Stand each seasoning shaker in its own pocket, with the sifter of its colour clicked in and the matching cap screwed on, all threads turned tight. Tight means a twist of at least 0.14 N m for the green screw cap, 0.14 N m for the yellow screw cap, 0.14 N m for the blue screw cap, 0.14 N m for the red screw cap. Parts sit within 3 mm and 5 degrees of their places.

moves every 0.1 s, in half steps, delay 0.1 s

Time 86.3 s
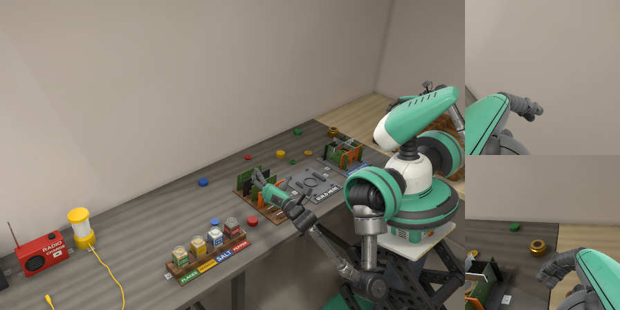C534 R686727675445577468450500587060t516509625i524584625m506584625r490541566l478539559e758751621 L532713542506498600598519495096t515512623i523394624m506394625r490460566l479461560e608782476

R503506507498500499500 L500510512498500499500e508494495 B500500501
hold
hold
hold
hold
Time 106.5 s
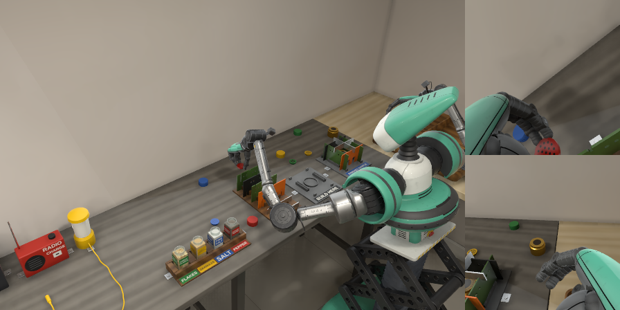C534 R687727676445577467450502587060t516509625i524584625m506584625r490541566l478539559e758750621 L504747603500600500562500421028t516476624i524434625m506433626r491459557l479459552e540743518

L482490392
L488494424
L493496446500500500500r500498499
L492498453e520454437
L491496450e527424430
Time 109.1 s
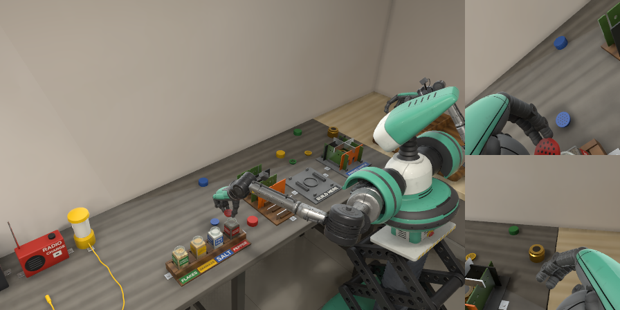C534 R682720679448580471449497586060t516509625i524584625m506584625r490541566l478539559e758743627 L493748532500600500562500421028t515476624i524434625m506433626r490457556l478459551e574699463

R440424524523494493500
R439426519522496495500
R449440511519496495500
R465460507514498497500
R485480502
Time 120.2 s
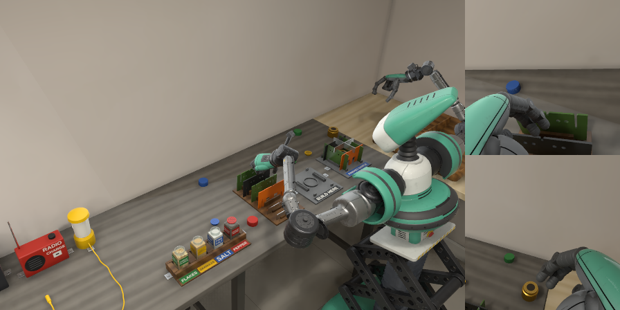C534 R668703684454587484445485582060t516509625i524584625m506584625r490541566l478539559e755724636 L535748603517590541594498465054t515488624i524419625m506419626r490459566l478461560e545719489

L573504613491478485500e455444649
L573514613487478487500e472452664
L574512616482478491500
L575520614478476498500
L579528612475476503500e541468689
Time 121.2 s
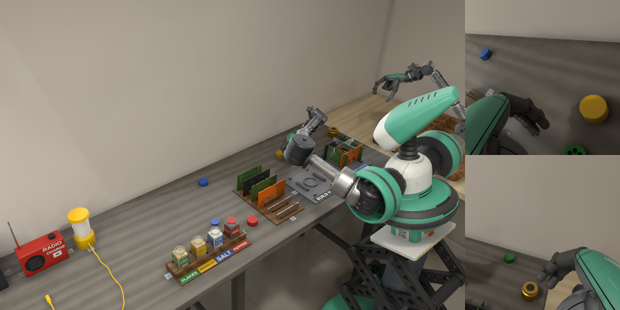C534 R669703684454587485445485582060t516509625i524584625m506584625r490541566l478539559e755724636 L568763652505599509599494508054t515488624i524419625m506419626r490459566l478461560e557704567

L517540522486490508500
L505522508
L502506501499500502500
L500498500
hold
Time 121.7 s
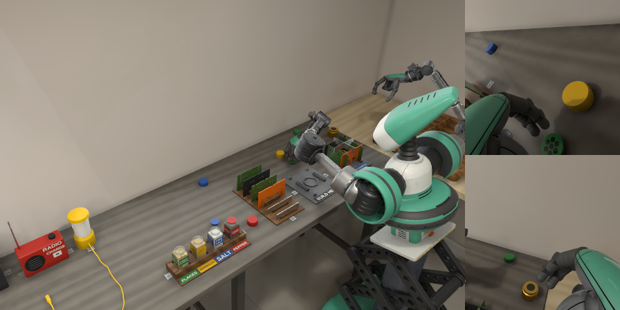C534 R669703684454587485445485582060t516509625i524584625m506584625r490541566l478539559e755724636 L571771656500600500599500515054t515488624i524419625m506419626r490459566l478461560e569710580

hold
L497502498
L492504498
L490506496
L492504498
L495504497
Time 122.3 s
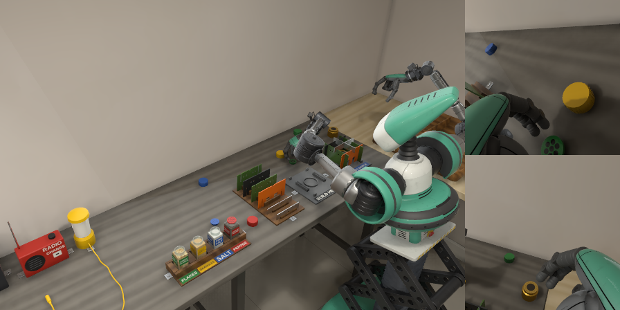C534 R669703684454587484445485582060t516509625i524584625m506584625r490541566l478539559e755724636 L570772656500600500599500514054t515488624i524419625m506419626r490459566l478461560e568710580

L493504496
L492504498
L492506498
L497508498
L498510499
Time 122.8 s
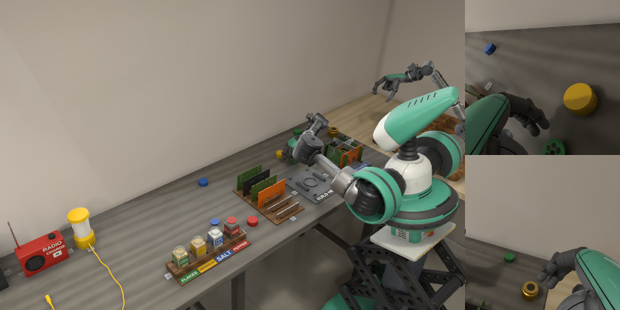C534 R669703684454587484445485582060t516509625i524584625m506584625r490541566l478539559e755724636 L568773656500600500599500514054t515488624i524419625m506419626r490459566l478461560e567711579

L500510500
L500512500
L500512500
L500512500
L500510500
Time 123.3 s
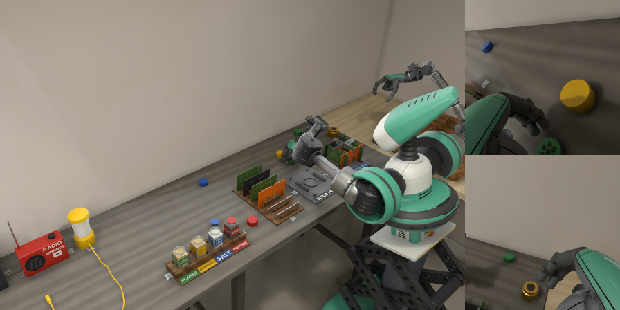C534 R669703684454587484445485582060t516509625i524584625m506584625r490541566l478539559e755724636 L568776655500600500599500514054t515488624i524419625m506419626r490459566l478461560e567713579

L501510498
L499512497
L500500500
L500498500
Lm500499500
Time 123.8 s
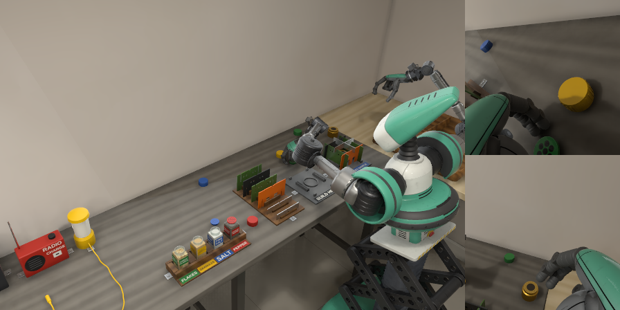C534 R669703684454587484445485582060t516509625i524584625m506584625r490541566l478539559e755724636 L568777655500600500599500514054t515488624i524419625m506419625r490459566l478461560e567714579

hold
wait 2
Lt500499500i500501500m500501500
L501498498500498500500t500495500i500505500m500505500
hold
L500498500t500495500i500505500m500505500
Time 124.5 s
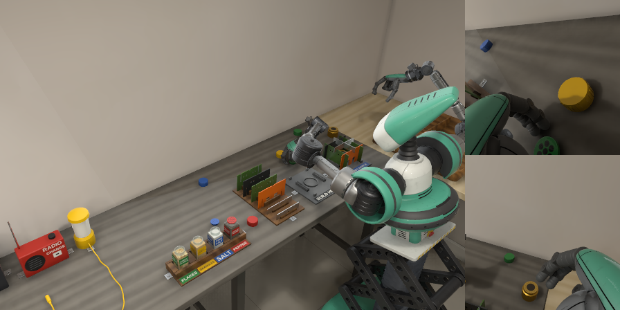C534 R669703684454587484445485582060t516509625i524584625m506584625r490541566l478539559e755724636 L568777655500600500599500515049t515485624i524422625m506421625r490459566l478461560e567713579

Lt500496500i500505500m500505500
Lt500496500i500505500m500505500
Lt500496500i500505500m500505500
Lt500496500i500505500m500505500
Lt500496500i500505500m500505500
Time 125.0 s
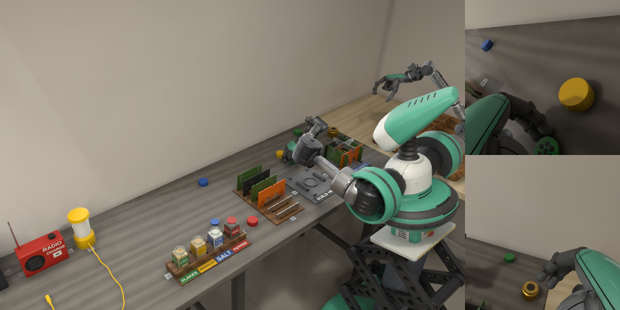C534 R669703684454587484445485582060t516509625i524584625m506584625r490541566l478539559e755724636 L568777655500600500599500515035t515479624i524430625m506429625r490459566l478461560e567713579

L501496498t500496500i500505500m500505500
L499488497t499500500i500505500m500501500
L498474496t500496499i499501499m500502499
L491452488500502500500t501488498i499504499m500505498r500500498l501500498
L484432476500504500500t502480495i499507498m500508497r500500497
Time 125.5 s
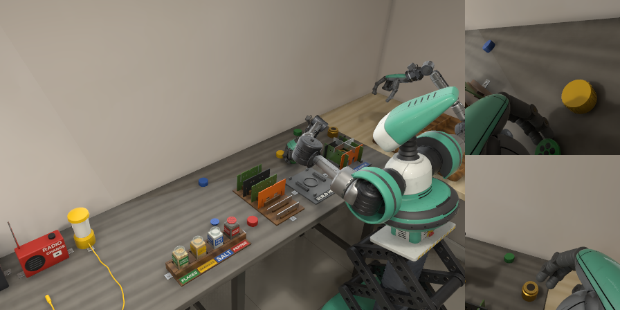C534 R669703684454587484445485582060t516509625i524584625m506584625r490541566l478539559e755724636 L568775655500600500599500515030t515479625i524434626m506432625r490459566l478461560e567712579

L469420455500506500500t502479495i499509498m500510497l501500497
L454420437500506500500t502479494i499510497m499511496r500500497e449452434
L442432419500506500500r500500497l501500498e442454415
L435448408500506500500r500500497l500500498e438466403
L430462400498506499500r500500497l500500498e441482391
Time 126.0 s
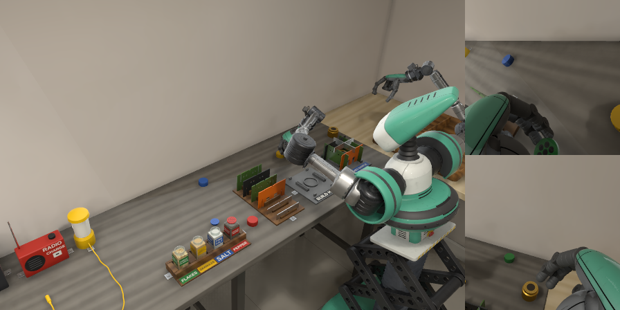C534 R669703684453587484445485582060t516509625i524584625m506584625r490541566l478539559e755724636 L559757643500600500599500511027t516475624i524435625m506432625r490459562l479461556e556702565

L426470398498506499500e448490386
L426476396500506500500r500499497l500499498
L424484394499506502500
L424486394497506501500
L425490393498506499500r499499498l500499498e485522380
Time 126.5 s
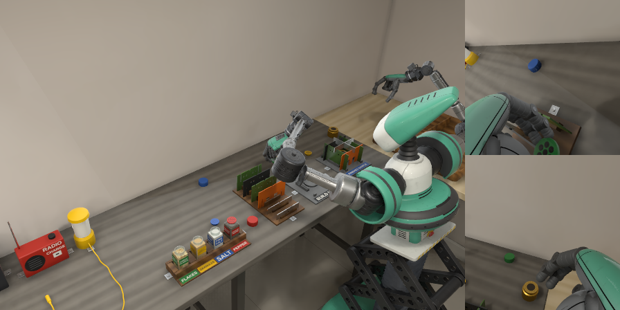C534 R669703684453587484445485582060t516509625i524584625m506584625r490541566l478539559e755724636 L540749617500600501600500505027t516475624i524435625m506432625r490459558l479460553e543700535

L425492393498506499500e495526379
L425492393500506500500e504532383
L424494394499504502500
L424492394499504502500t501481495r500499500
L425496393498506499500
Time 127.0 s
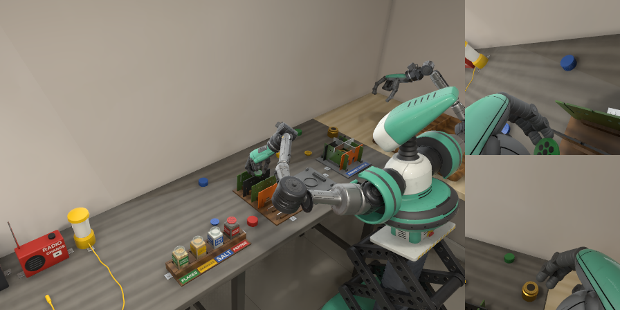C534 R669703684454587484445485582060t516509625i524584625m506584625r490541566l478539559e755724636 L518747587500600500600500499027t516475624i524435625m506432625r490458556l478459551e542711499

L425494393500506500500
L425494393500506500500
L425494393499506502500
L427494394499506502500
L427496394500506500500
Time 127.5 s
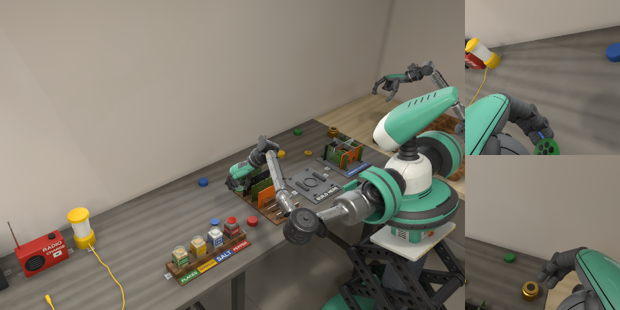C534 R669703684454587484445485582060t516509625i524584625m506584625r490541566l478539559e755724636 L500745562500600501600500494027t516475624i524435625m506432625r490457556l478459551e549721482

L427496394500506500500e531534465
L427496394500506500500e526534474
L426496396499506502500
L426494396499506502500
L427498394499506502500
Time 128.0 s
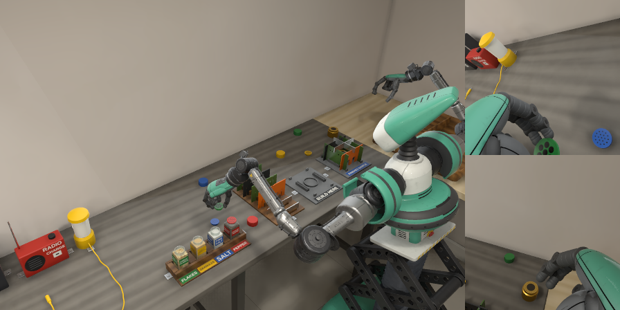C534 R669703684453587484445485582060t516509625i524584625m506584625r490541566l478539559e755724636 L481744535500600501599500489027t516475624i524435625m506432625r490457556l478459551e556729473

L427498394500506500500
L428502397500506500500
L428506399499506502500e487492513
L433512407499506502500e485492517
L441516417499506502500
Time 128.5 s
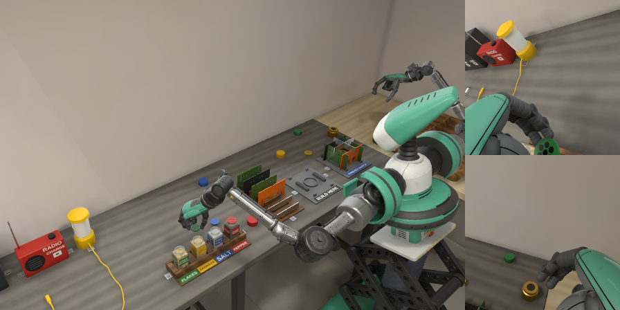C534 R669703684454587484445485582060t516509625i524584625m506584625r490541566l478539559e755724636 L461745508501600500599499483027t516475624i524435625m506432625r490457556l478459551e556728473

L457516440
L472512462499502502500
L486506484
hold
L499498502
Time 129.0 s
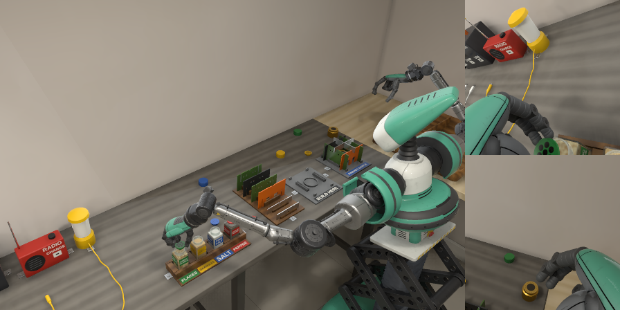C534 R669703684454587484445485582060t516509625i524584625m506584625r490541566l478539559e755724636 L451748494501600500598499480027t516475624i524435625m506432625r490457556l478459551e553725476

hold
L500500500
L499502502t500480494i498510497
L497504505
L494504506
L495504504
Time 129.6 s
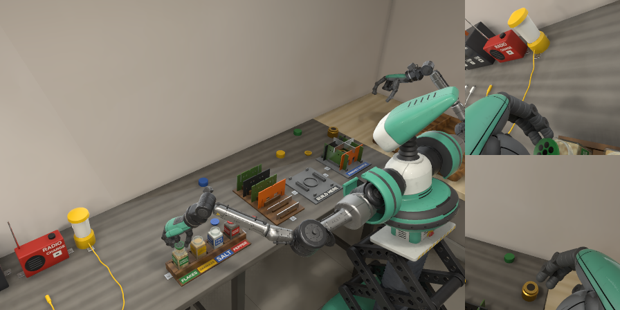C534 R669703684454587484445485582060t516509625i524584625m506584625r490541566l478539559e755724636 L451748494500600500598500480027t515475624i524435625m506432625r490457556l478459551e553725476

L498506503
L499510502
L500512500
L501512498
L500510500
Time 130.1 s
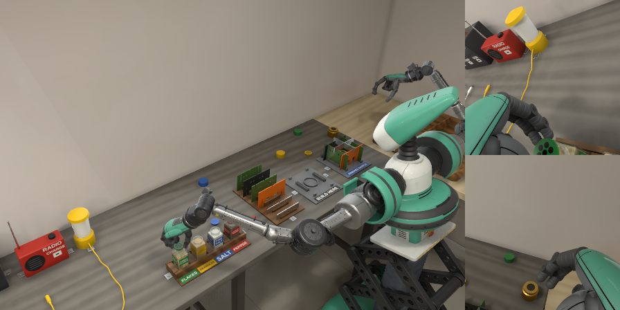C534 R669703684454587484445485582060t516509625i524584625m506584625r490541566l478539559e755724636 L450751495500600500598500480027t514475624i524435625m506432625r490457556l478459551e553725477

L500510500
L500510500
L501512498
L500512500
L500512500
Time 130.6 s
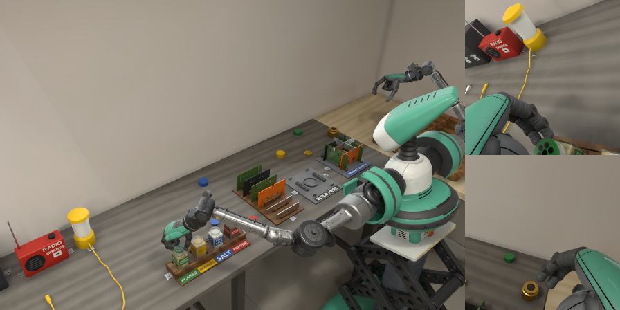C534 R669703684454587484445485582060t516509625i524584625m506584625r490541566l478539559e755724636 L450754495500600500598500480027t514475624i524435625m506432625r490457556l478459551e554726476

L500512500
L500516500500500500500
L498500499
hold
Lt503480495i498509498m501511497
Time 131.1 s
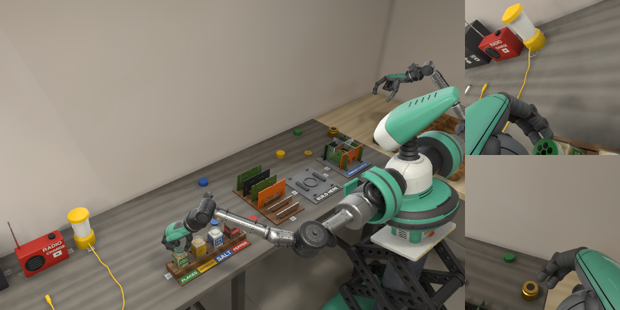C534 R669703684453587484445485582060t516509625i524584625m506584625r490541566l478539559e755724636 L450754495500600500598500480027t514476624i524436625m505433625r490457556l478459551e554726475

hold
hold
hold
Lt501489498i499505499m500505498
Lt500499500i501500500m499500500
Lt500501500i500499500m500499500
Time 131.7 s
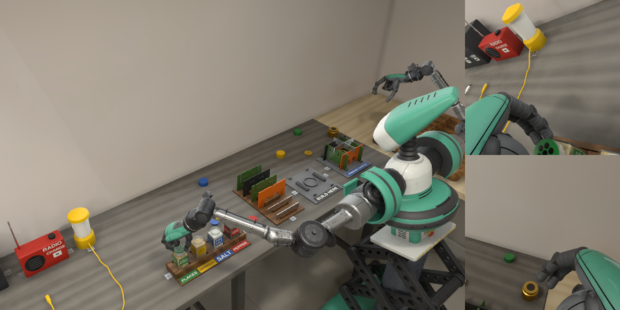C534 R669703684454587484445485582060t516509625i524584625m506584625r490541566l478539559e755724636 L450754495500600500598500480030t514478624i524434626m506432625r490457556l478459551e554726476

Lt500501500i500498500m500498500
Lt500502500i499498500m500498500
Lt500502500i500497500m500497500
Lt500508500i500490500m500492500r500501502l500500502
Lt501509500i500488500m500490500r500502506l500501503
L500488500t501506500r500500505l501502506
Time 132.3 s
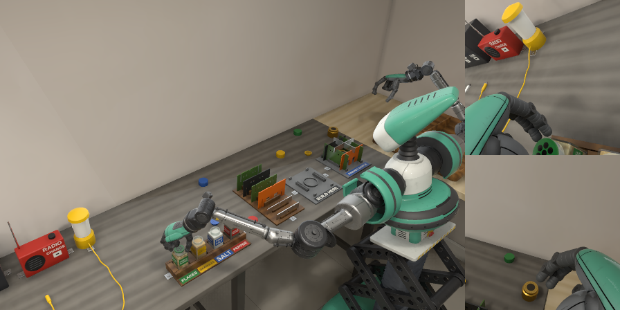C534 R669703684454587484445485582060t516509625i524584625m506584625r490541566l478539559e755724636 L450755495500600500598500480042t514483624i523427626m507425625r490458557l478459552e554726476

L500478500r500501503
L494470501r500500502l500500503
L485468502r500500502l500500502
L472480507r500500502l500500502
L466496510r500500502
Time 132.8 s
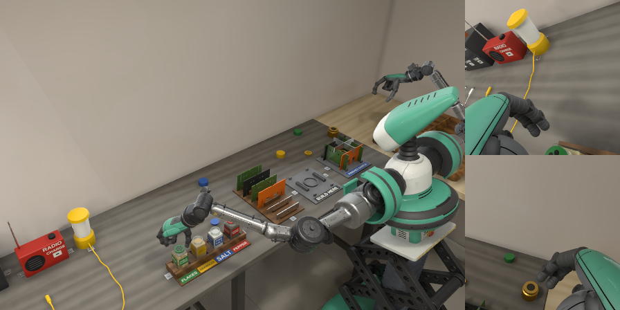C534 R669703684454587485445485582060t516509625i524584625m506584625r490541566l478539559e755724636 L448748496500600500598500480052t515487624i523420626m507420625r490459563l478461558e552724478

L471508505
L480510502r500500502
L491508499r500501501
Lr500501501
hold
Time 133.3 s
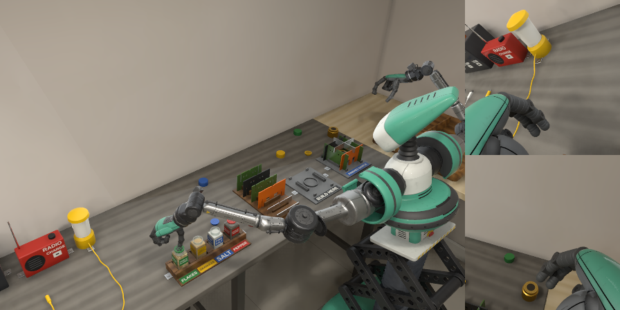C534 R669703684454587484445485582060t516509625i524584625m506584625r490541566l478539559e755724636 L442750497500600500598500480052t515487624i523420626m507420625r490460566l478461559e548719485

hold
L500502500
L500508500
L500512500
L500514500
L500514500
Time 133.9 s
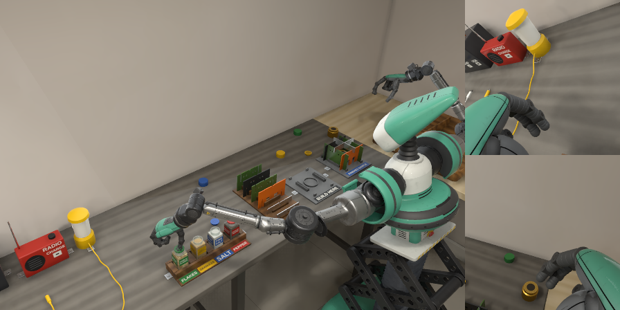C534 R669703684454587484445485582060t516509625i524584625m506584625r490541566l478539559e755724636 L442752497500600500598500480053t515488624i523420626m507420625r490460566l478461559e548720484

L499520497t500499500
L498526496
L498530496
L497532493t502499501
Lt504500501
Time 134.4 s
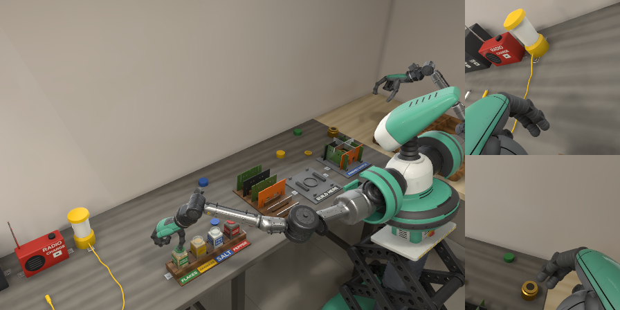C534 R670704684453587484445485582060t516509625i524584625m506584625r490541566l478539559e755724636 L443752498501600500598499480051t512486624i523420626m507420625r490460566l478461559e547719485

hold
Lt505501501
Lt506501501
L494532491
L493536493t507502502
L493538493
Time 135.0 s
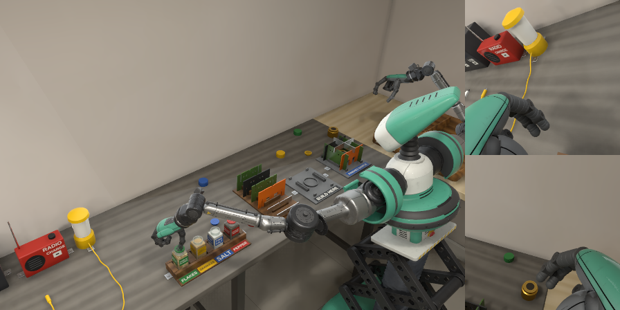C534 R670704684453587484445485582060t516509625i524584625m506584625r490541566l478539559e755724636 L443752498501600500598499480050t513485624i523420626m507420625r490460566l478461559e547719485

hold
L492540490t508502501
hold
Lt509502501
hold
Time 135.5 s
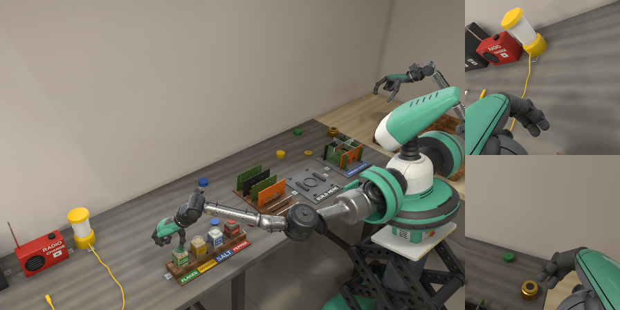C534 R670704684453587484445485582060t516509625i524584625m506584625r490541566l478539559e755724636 L444752498502600500598498479051t513486624i523420626m507420625r490460566l478461559e547719486

Lt509502501
Lt509503501
Lt510503501
L490510496500500500500t510504501i501499500m500499500
L493514493501498503500
L497504501502498508500
L513482510500496507500t504500501i500499500
L526468537t501500501
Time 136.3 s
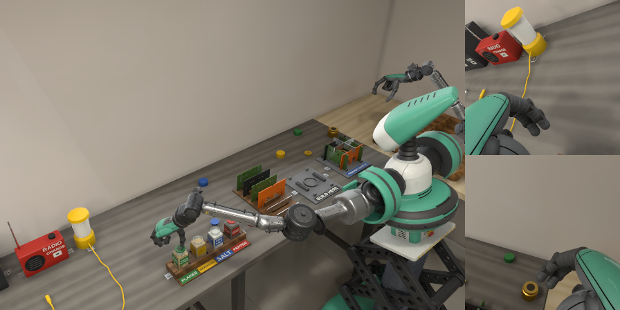C534 R669703684454587484445485582060t516509625i524584625m506584625r490541566l478539559e755724636 L443752498502600500598498480056t522490625i524419626m507419625r490460566l478461559e548720484

L543468567t495498500
L560488589499496502500t493497499
L568508603500494500500t494498499
L571524610
L570532611501496498500
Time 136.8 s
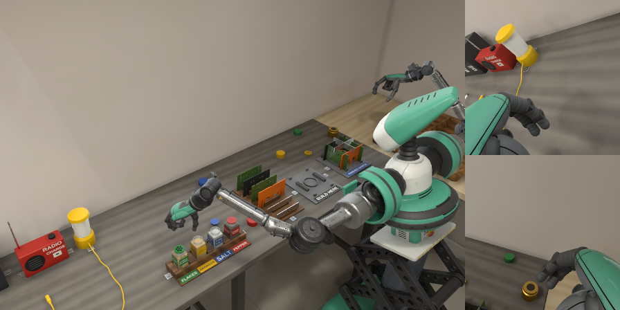C534 R669703684454587485445485582060t516509625i524584625m506584625r490541566l478539559e755724636 L455748515499600500599501483054t516488625i524419625m507419625r490460566l478461559e553724477

L571540610
L570548607499496497500
L563558595499496497500e495502509
L554568585500496500500e493502512
L540568565e493500512
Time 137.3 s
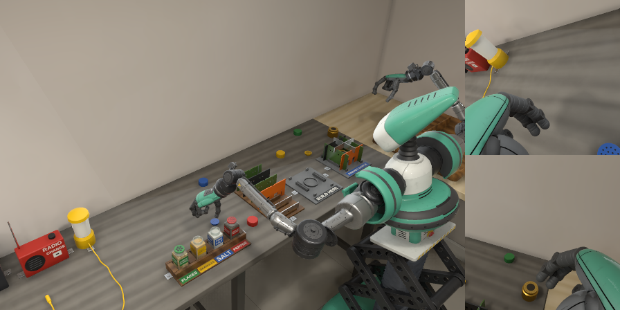C534 R669703684454587485445485582060t516509625i524584625m506584625r490541566l478539559e755724636 L473759542500600500599500487054t515488625i524419625m507419625r490460566l478461559e554726475

L525554539501498498500e495498509
L513536517501498498500e497500505
hold
L501504503
hold
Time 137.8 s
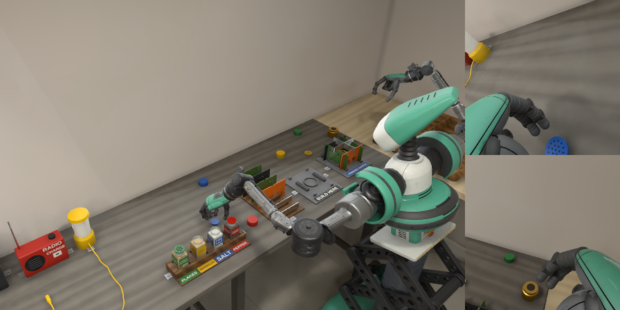C534 R669703684454587484445485582060t516509625i524584625m506584625r490541566l478539559e755724636 L480771551500600500599500488054t515488625i524419625m507419625r490460566l478461559e552726477

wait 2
L497502501
L494506501
L494508501
L496506502
L496506502
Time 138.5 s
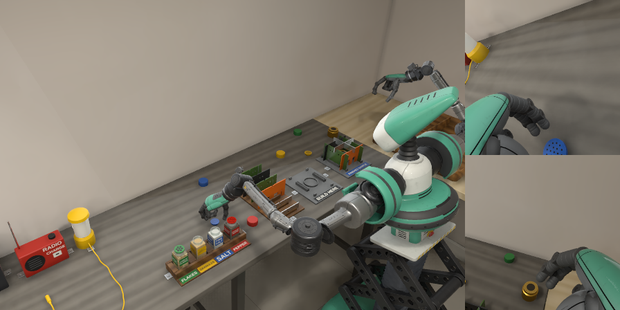C534 R669703684454587484445485582060t516509625i524584625m506584625r490541566l478539559e755724636 L479772552500600500599500488054t515488625i524419625m507419625r490460566l478461559e552725478

L497506501
L497510501
L500512500
L500512500
L501512498
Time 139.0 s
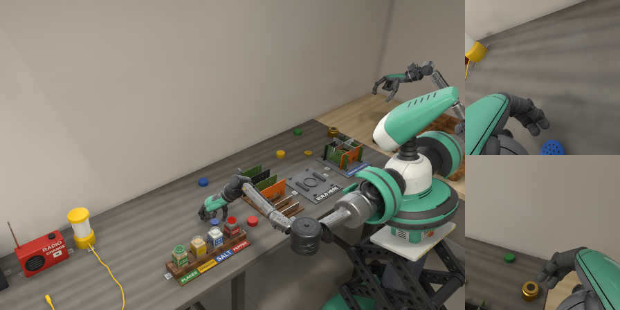C534 R669703684454587484445485582060t516509625i524584625m506584625r490541566l478539559e755724636 L478774552500600500599500488054t515488625i524419625m507419625r490460566l478461559e552725478

L500512500
L500512500
L500510500
L500512500
L501514498
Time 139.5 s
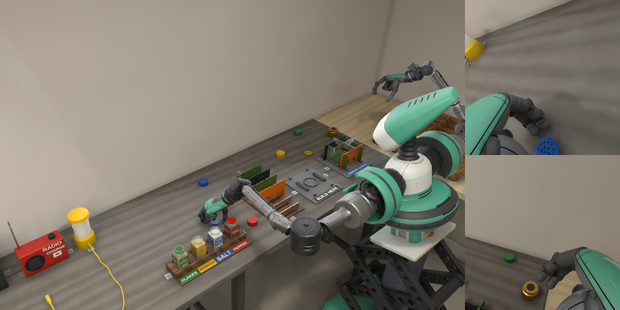C534 R669703684454587484445485582060t516509625i524584625m506584625r490541566l478539559e755724636 L478777552500600500599500488054t515488625i524419625m507419625r490460566l478461559e552725478

L500500500
hold
L498500499
hold
hold
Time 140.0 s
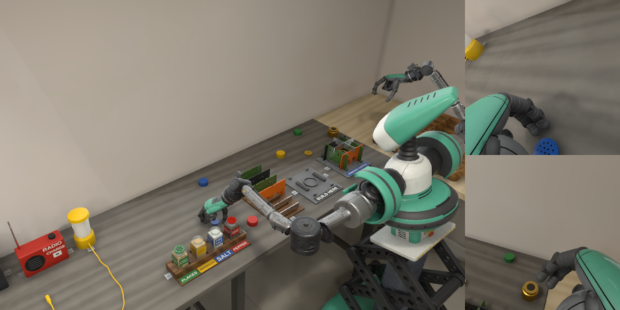C534 R668703684454587484445485582060t516509625i524584625m506584625r490541566l478539559e755724636 L478777552500600500599500488054t515488625i524419625m507419625r490460566l478461559e552725478

hold
L501498498t500496500i500504500m500504500
L502498497500498500500t500495500i500505500m500505500
L502498497i500505500m500505500
Lt500496500i500505500m500505500
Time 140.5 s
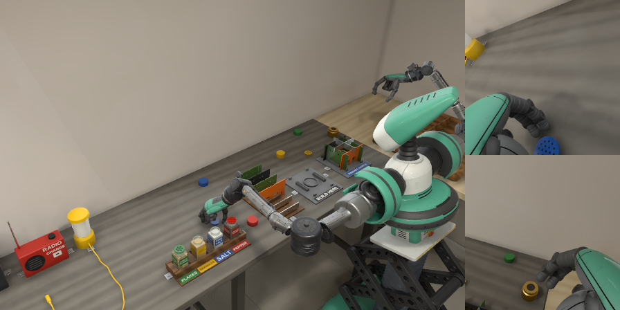C534 R669703684454587484445485582060t516509625i524584625m506584625r490541566l478539559e755724636 L478777552500600500599500489048t515485625i524422626m507422625r490460566l478461559e552725478

Lt500496500i500505500m500505500
Lt500496500i500505500m500505500
Lt500495500i500506500m500505500
Lt500495500i500506500m500505500
Lt500495500i500506500m500505500
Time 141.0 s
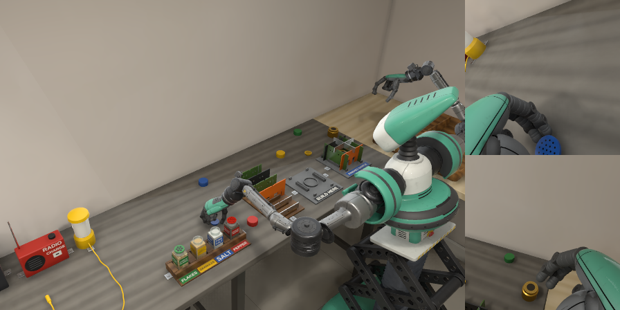C534 R669703684454587484445485582060t516509625i524584625m506584625r490541566l478539559e755724636 L479777552500600500599500489035t515479625i524430626m507430625r490460566l478461559e552726478

L500496500t500499500i500503500m500505500
L500488500502502501500t500495499i499503499m500502499
L501476498507502504500t501486497i499505498m499504498r500500498l501500498
L501458494517502510500t501478494i499508497m499507496r500500497
L503440488529502518500t502478494i499510498m500509497r500500497l501500497
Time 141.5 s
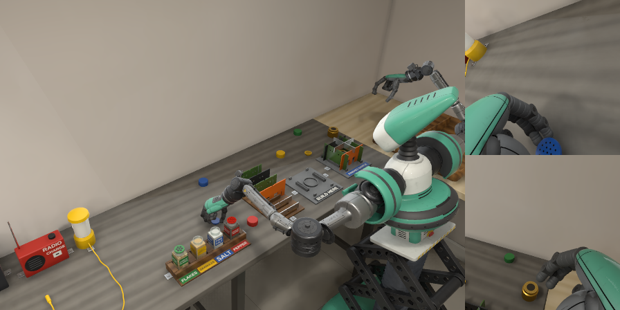C534 R668703684454587484445485582060t516509625i524584625m506584625r490541566l478539559e755724636 L479774552498600503599502488028t515476625i524433625m506433625r490460565l479461558e554727475

L504426474542504523500i498511497r500500497
L506418459546504528500m500510497r500500497l500500498e578550435
L508418437536504525500r500500497l500500498
L507426420520506517500r500500497l500500498
L504442406493506503500
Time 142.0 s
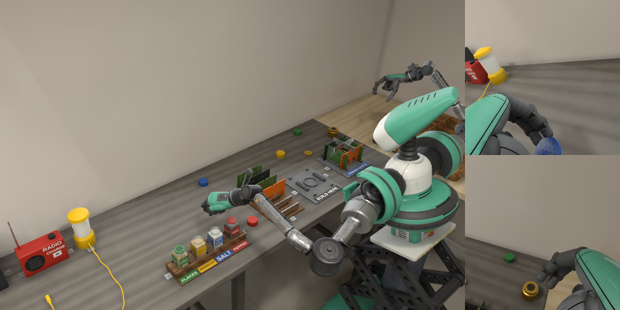C534 R669703684454587484445485582060t516509625i524584625m506584625r490541566l478539559e755724636 L479756545480592533596524490027t515475624i524433625m506433625r490460561l479460555e568735463

L502460402471506489500t501480494i499511497r500499497l500499498
L500480416458506477500e481480507
L500496434455504470500
L498504457460502473500r500499499l500499499
L500506474472502480500
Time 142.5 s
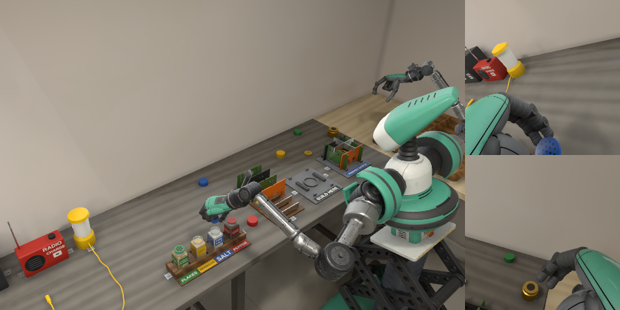C534 R669703684454587484445485582060t516509625i524584625m506584625r490541566l478539559e755724636 L479747522491599513597512481027t515475624i524434625m506433625r490459557l479460552e570734461

L500506488486502489500
Lr499499499l500499499
L500500500498500499500
hold
L500500500
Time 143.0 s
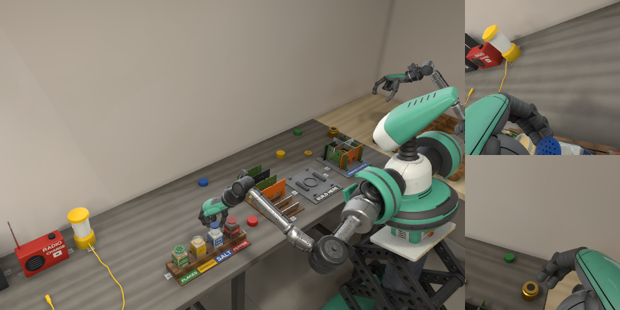C534 R669703684454587484445485582060t516509625i524584625m506584625r490541566l478539559e755724636 L480748518500600500598500479027t515475624i524434625m506433625r490458556l478458551e566730464

L502504501
L502508501
L502510501
L502510501
L500512500
L500512500
